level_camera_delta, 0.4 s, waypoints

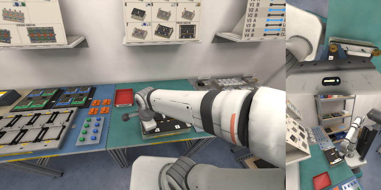R 14 463 239, 0 100 0, -38 0 93, 27. Base. Camera 549, 0 68 73, 100 0 0

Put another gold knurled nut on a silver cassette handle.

R500501500500598500474 B501500500
